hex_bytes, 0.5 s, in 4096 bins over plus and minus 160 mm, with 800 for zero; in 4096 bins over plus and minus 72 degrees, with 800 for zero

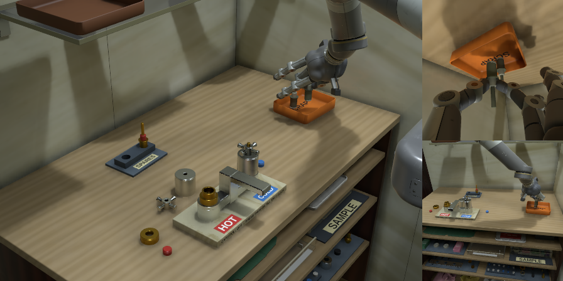R 298 756 1622, -20 76 61, -97 -7 -23, 8, tips 0 -17 175, 30 95 176, 0 15 177, -30 95 176. Camera 860, 0 51 86, 100 0 0

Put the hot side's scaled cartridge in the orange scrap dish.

9237DB967800800800FFF800800800800800800800800800800800800
